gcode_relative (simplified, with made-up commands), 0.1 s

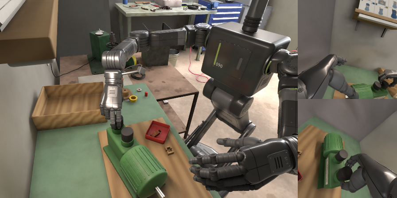R 602 -88 182, 0 0 -100, 58 81 0, 48, tips 14 15 124, 24 78 126, 6 78 125, -10 40 66, -21 39 59. L 566 267 349, 20 -79 -58, -97 -11 -20, 96, tips 15 12 123, 21 -106 124, 4 -106 125, -13 -107 122, -28 -104 102. Base. Camera 832 371 670, -51 -62 -60, -80 60 6

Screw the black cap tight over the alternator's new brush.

T1 G91 G1 X0.3 Y0.4 Z-0.7 A0.0 B0.0 C9.8 S48.1
